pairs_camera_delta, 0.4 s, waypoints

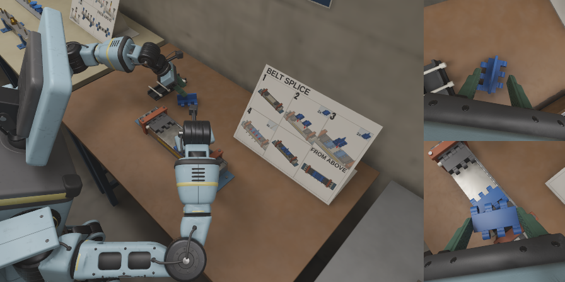R -61 12 1017, -10 15 98, 95 -28 14, 82. L -117 -214 1276, 54 49 69, 13 76 -64, 50. Base. Camera 1789, 0 -65 -76

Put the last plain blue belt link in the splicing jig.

R: position x=-71 y=-60 z=+64 rotation rx=-1.1 ry=-12.5 rz=-12.6 grip=-13 | L: position x=+0 y=+0 z=+0 | base forward=+0 left=+0 turn_left=+0.0
